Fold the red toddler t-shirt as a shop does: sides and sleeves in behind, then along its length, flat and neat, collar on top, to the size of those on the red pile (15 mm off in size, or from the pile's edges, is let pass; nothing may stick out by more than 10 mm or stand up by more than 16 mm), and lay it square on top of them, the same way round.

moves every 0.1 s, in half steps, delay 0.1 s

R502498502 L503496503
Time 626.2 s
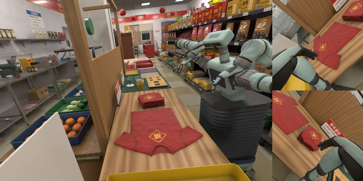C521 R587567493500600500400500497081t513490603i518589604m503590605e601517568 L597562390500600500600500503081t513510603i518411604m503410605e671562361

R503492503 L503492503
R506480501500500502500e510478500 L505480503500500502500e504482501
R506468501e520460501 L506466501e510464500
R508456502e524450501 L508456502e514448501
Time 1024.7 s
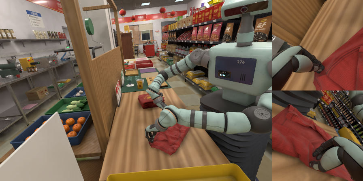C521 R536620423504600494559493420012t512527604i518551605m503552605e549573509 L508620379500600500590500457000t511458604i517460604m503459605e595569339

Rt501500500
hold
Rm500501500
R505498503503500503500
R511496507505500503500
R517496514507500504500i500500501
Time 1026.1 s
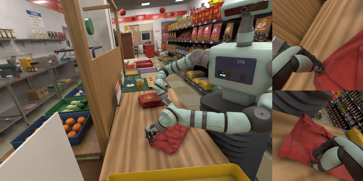C521 R546619435498600502559503419012t513527604i517551605m503552605e553567519 L508620379500600500590500457000t511458604i517460604m503459605e595569339

R511498513
R507498506
Ri500500501
hold
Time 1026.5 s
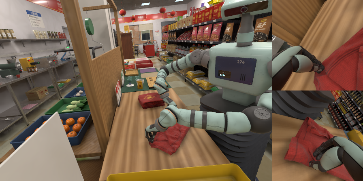C521 R547620437498600502559503420012t513527604i517552605m503552605e555566521 L508620379500600500590500457000t511458604i517460604m503459605e595569339

hold
Rm500501500
R503498503
R506498508
R511498513i501501500m501500500
R514498518
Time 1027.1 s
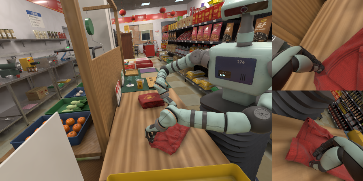C521 R548620438498600502559503420013t513527604i517552606m503552605e556565523 L508620379500600500590500457000t511458604i517460604m503459605e595569339

R517498522
R521498525502498498500
R522498528i500499499
R522498528500500500500m499500500
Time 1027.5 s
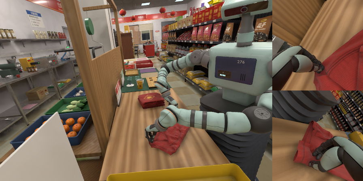C521 R552619443498600503560504420013t513527604i518552606m504552605e559562527 L508620379500600500590500457000t511458604i517460604m503459605e595569339

R522496528
R522490528
R517484522
R512478511500504500500
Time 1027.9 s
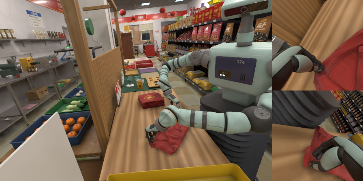C521 R556618449498600503560503420012t513527604i518551605m503552605e563557533 L508620379500600500590500457000t511458604i517460604m503459605e595569339

R505472503502508500500e506482510
R502468500502510500500
R502468500500512500500
R502472498500510500500
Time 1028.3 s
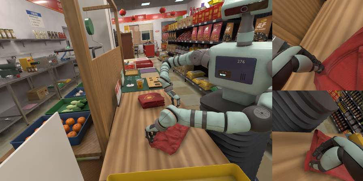C521 R557613451498600504554504416012t513527604i518551605m503552605e564551535 L508620379500600500590500457000t511458604i517460604m503459605e595569339

R502480498500506500500
hold
hold
hold
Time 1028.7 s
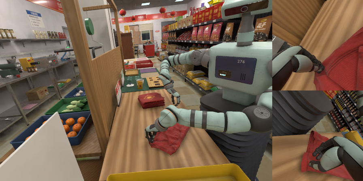C521 R557610451498600503551504414012t513527604i518551605m503552605e564549535 L508620379500600500590500457000t511458604i517460604m503459605e595569339

L504486499
L504470499
L508456502502496500500
L514448503500490500500m501507496
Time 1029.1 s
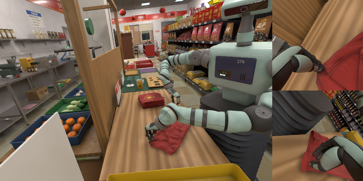C521 R557610450498600503551504414012t513527604i518551605m503552605e564549535 L508614379500600500591500459000t511458604i517460605m503459606e595567337

L523452507500480500500
L530462511500472500500
L530474511500474500500t502503501i500498501m499499500
L523486507500478500500t502505501
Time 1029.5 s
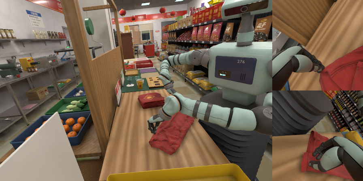C521 R557610451498600503551504414012t513527604i518551605m503552605e564549535 L513607381500600500597500474000t511458604i518459605m504459606e597566333

L513494505e499498496
L506496501500496500500t501505500i501501500
Lt501504500
hold
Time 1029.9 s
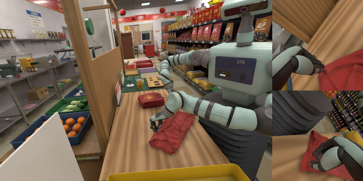C521 R557610451498600503551504414012t513527604i518551605m503552605e564549535 L515607382500600500598500480000t511460603i519458606m503459605e597566332

Lt500503500m499499500
R502496498 Lt500502500
R500496498 B499500500
R497498497 Lt500501500 B498500500
R495498495 B496499500
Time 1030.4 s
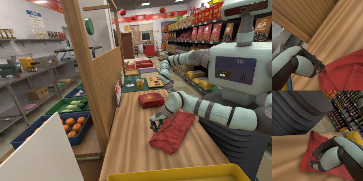C521 R557610450498600503551504414012t513527604i518551605m503552605e564549535 L515607382500600500598500480000t511461602i519458605m502459605e597566332

R495496493 Lt500501500 B495498500
R494496492 Li501500500 B493498500
R490498490 Lt500501500 B492498500
R489498485 B491498500
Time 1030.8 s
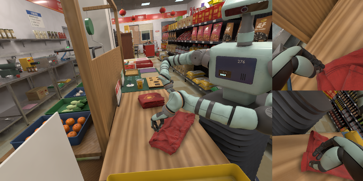C521 R557610451498600503551504414012t513527604i518551605m503552605e564551536 L517607384500600500598500480000t511460602i519458605m502459605e599566334

R489496485 B490498500
R485496484 Lt500501500 B489497500
R483496484 B488497500
R483498484 B487497500
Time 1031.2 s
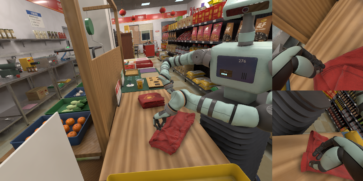C521 R557610450498600504551504414012t513527604i518551605m503552605e565554536 L520607387500600500598500480000t511461602i520459605m502459605e603566337

R482498481 B486496500
R480496479 B485496500
R478496479 B485496500
R481496477 B485496500
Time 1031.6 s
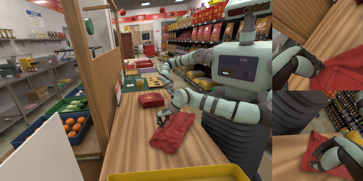C521 R557610451498600503551504414012t513527604i518551605m503552605e566557536 L525607391500600500598500480000t511461602i520459605m502459605e608566342

R479496477500502500500 Lt499501500 B484496500
R476498478 B484496500
R478498479 B484496500
R478496479 B484496500
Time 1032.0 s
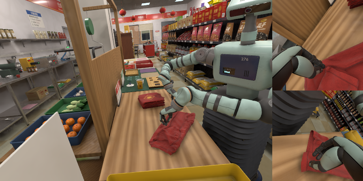C521 R557610450499600504551504414012t513527604i518551605m503552605e568560535 L531607397500600500598500480000t511461602i520459605m502459605e613566346

R479496477 B484496500
R480496479 B484496501
R480496479 B485496501
R480496479 B485496500
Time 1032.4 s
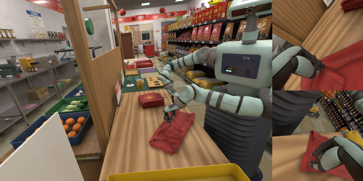C521 R557610450499600504551504414012t513527604i518551605m503552605e569562535 L536607400500600500598500480000t511461602i520459605m502459605e619566351

R480498479 B486496499
R482498481 B487496500
R483496484 B488497500
R485496484 B488497500
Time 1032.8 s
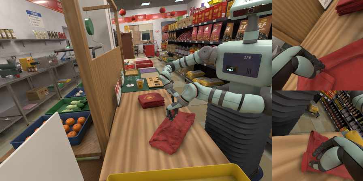C521 R557610451499600503551504414012t513527604i518551605m503552605e571563534 L541607405500600500598500480000t511461602i520459605m502459605e623566355

R487496485 B489497500
R491496488 B491498500
R490496490 B492498500
R491498488 L502498498 B493498500
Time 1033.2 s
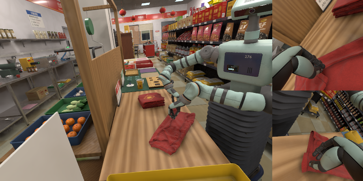C521 R557610451499600503551504414012t513527604i518551605m503552605e573564534 L545607408500600500598500480000t511461602i520459605m502459605e626566358

R494498490 B494499500
R495496495 Lt500501500 B496499500
R499496496 B497499500
hold
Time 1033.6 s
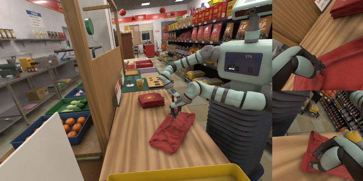C521 R557610451499600503551504414012t513527604i518551605m503552605e574564534 L546607409500600500598500480000t511461602i520459605m502459605e628566360

R500498498
hold
hold
hold
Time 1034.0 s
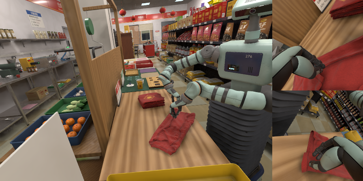C521 R557610450499600503551504414012t513527604i518551605m503552605e574564534 L546607410500600500598500480000t511461602i520459605m502459605e628566360

R504496501
hold
hold
hold
R502496500500504500500t500494500i500507501m500506500 L506496499500498500500t499504501i501497501m499497502
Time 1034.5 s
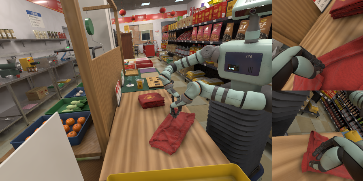C521 R557610451499600503551504414012t513527604i518551605m503552605e574564534 L546607410500600500598500480000t511461602i520459605m502458605e628566360

R502496500498508500500t500488500i500512501m500511500 L512496503500494500500t499515503i502488503m499487503
R502494500498514500500t500485500i499515500m500514500 L519498504500490500500t499528502i502474503m498476502
R500494502498518500500 L523496507500488500500t500528500i501477500m500475500
R500494502498520500500 L527496508500486500500t501519499i498484498m501484498
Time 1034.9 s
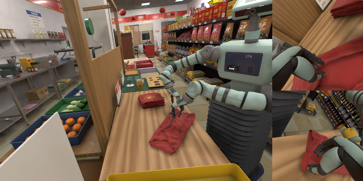C521 R557609451499600502542502409040t513513605i518566605m503565605e575564536 L549607411500600500599500487033t510484604i522438609m500437608e629567359

R500494502498522500500i500502500 L528496511500484500500i498490497m502492498
R500494502498524500500 L530496513500484500500i498494499
R500494500498524502500 L531498515500482500500t501501501
R500496500498522502500 L531498515500482500500t501500501i499500500
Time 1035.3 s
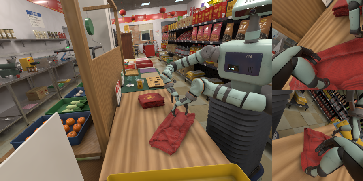C521 R556609451500600501523501403044t513511604i517568605m503567605e577563539 L556607414500600500600500501051t511493604i519429606m502430606e630570359

R500496500498522500500 L533496516500482500500t501499501i499501499m501500500
R500496500500522500500 L533496518500480500500i499501499
R502496498500522500500 L532498520500480500500t501499500
R502498498500522500500 L534498520500480500500
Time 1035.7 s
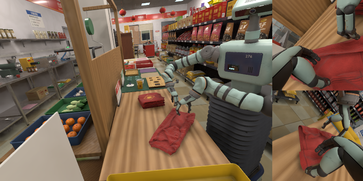C521 R556608451500600500509500400044t513511604i518568605m503567605e578563542 L562607418500600500599500514049t512492604i518430605m503430606e631573362

R502498498500522500500 L536500523500480500500i499500500
R500498498500522500500 L535502525500478500500
R500496498500522502500 L536502529500476500500
R502496498500522502500 L538502531498476500500e499522539
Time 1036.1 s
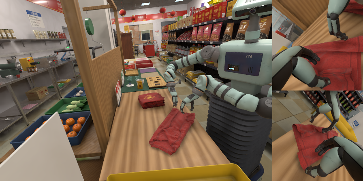C521 R555609451500600500492500400044t513511604i518568605m503567605e579563543 L569608423500600500595500531049t513491604i517430605m503430606e632579368

R502498498500520500500 L538502531498476500500
R503498497500518500500 L535502528500478500500
R503498497500516500500 L533502526500480500500
R503498497500514500500 L526500520500484500500
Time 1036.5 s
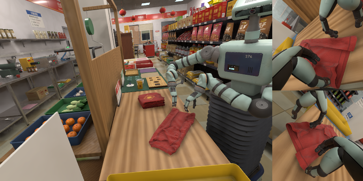C521 R555609451500600500478500402044t513511604i518568605m503567605e580564543 L577609430500600500589500546049t513491604i517430605m503430606e634585378

R503498497500510500500 L519500517500488500500
R502498498
hold
hold
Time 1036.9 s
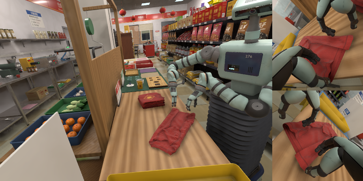C521 R555609451500600500474500404044t513511604i518568605m503567605e580564543 L579609432500600500586500551049t513491604i517430605m503430606e635588382

R502502498500500502500 L502502498
R502508498 L502508498500500502500
R502514500498500502500 L502514498
R500520500496500501500 L502520498497500503500e494492488
R500524500 L502524500
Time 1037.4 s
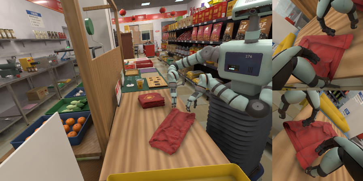C521 R555612451499600499473498404044t513511604i518568605m503567605e582567544 L578612432499600499586501551049t513491604i517430605m503430606e635587381

R502526500498500502500 L500524500
R502524498 L502524498500500502500
R502520498 L502522498
R504516499 L502516498
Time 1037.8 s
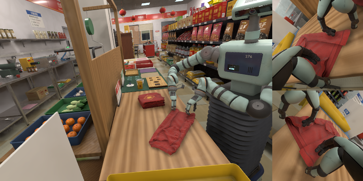C521 R555618450499600497473497404044t513511605i518568605m503567605e583570543 L578618432497600498586503551049t513491604i517430605m503430606e635587379

R502510500 L502510498
R502504500
Rm500501500
hold
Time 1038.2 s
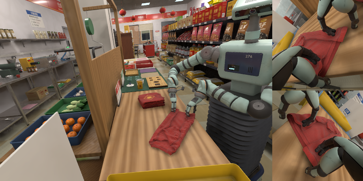C521 R555620451499600497473496404044t513511604i518568605m503567605e584571543 L578620432497600498586504551049t513491604i517430605m503430605e636587379

Lm500501500
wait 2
Rt500505500i500495500m500495500 Lt500495501i500505500m500505500
R500500498 L502500500
R500500498500500500500t500505500i500495500 L502500500500500502500t500495500i500505500m500505500
R500500498498500500500t500504500i500495500m500496500 L502500498t500496500i500505500m500505500
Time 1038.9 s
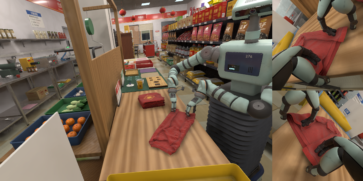C521 R555620450499600496473496404036t513516605i518564605m503563605e584571543 L578620432496600498586505551040t513486605i517434606m503434605e635587379

Rt500504500i500495500m500496500 L502500498500500502500t500496500i500505500m500505500
R500500498t500504500i500495500m500496500 L500500498t500496500i500506500m500505500
R501500496t500504500i500495500m500496500 L500500498t500496500i500506500m500505500
R501500496t499504500i500495500m500496501 L500500498t500495500i500506500m500505500
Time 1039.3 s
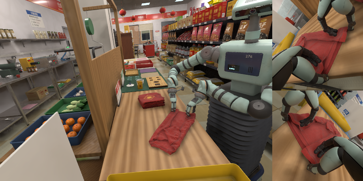C521 R554620450499600495473495404028t513519605i518561605m503560605e584572543 L578620431495600497586506551031t513483605i518439606m504439605e635587379

R500500498t499504500i500495500m500496501 L500500498500500498500t500495500i500506500m500505500
R500502498502500500500t500505500i500494500m500495500 L500502498501500496500t500495500i500507500m500505500
R500502498504500499500i500494500m500495500 L502502498503500497500t500495500i500507500m500505500
R500502500506500499500t500504500i500494500m500495500 L502502498503500495500t500495500i500508499m500505500
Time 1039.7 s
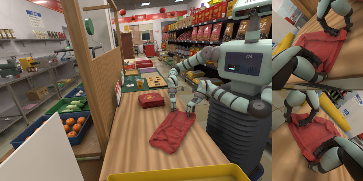C521 R554620449499600496474496404018t513525605i518555606m503554605e583572542 L577620431496600498586504551019t513477605i518444606m504445605e635587379

R502502500506500499500t500505500i500493500m500495500 L502502498t499495500i500509499m500505500
Rt500505500i500493500m500495500 L502502500503500497500t499494500i500508499m500505500
R502502502504500499500t500505500i500492499m500495500 Lt500494499i500507499m500505500
Rt500505500i500491499m500495500 Lt500494499i500501499m500505500
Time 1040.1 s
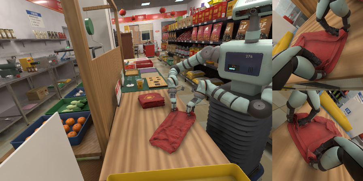C521 R554620449500600498474498404008t513529605i518550606m503550606e582571541 L577620431498600499586502551009t513471605i518450606m504450605e635586378

Rt499506500i500492499m500494500 L504502499t500494500m500505500
Rt499506500i500492499m500494500 Lm500505500
Rt499507500i499497499m500494500 L504502499500500498500t500495500m500505500
Rt500509499m500497499 Lt500493499i500499500m500501500
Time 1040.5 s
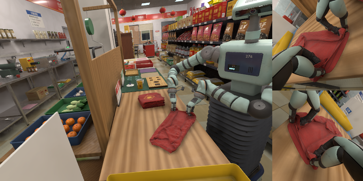C521 R554620449500600499474499404001t513531606i519545606m503545606e582571541 L577620431498600499586502551003t513468605i518450605m504454606e635586378

Rt500512496i499492497m500496498 Lt500492499
Rt501520493i499486495m501492496 Lm500502499
Rt502526489i498482492m501489495 L502502500t500490496i499505499m500505498
Lt501482493i499511497m500509497
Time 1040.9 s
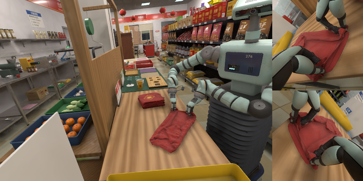C521 R554620449499600499474499404000t513533606i520543606m503545606e582571541 L577620431499600499586502551001t513465606i518449605m503453606e635586379

Lt501477490i499514495m500510496
R502502500i497484493
R502498500t503525490 L504496499500500498500
R500492500504502499500 L502490498503500497500
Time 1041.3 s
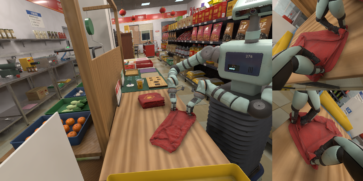C521 R554620449500600499474499404000t512533606i519543606m503544606e582571541 L577620431499600499586501551000t513464605i518451605m502455605e635587379

R500484500507502497500 L502482498503500495500
R500476498507500497500 L502474498504500493500
R500472498507500497500 L502472498504500493500
R499470496509500498500 L501470496504500493500
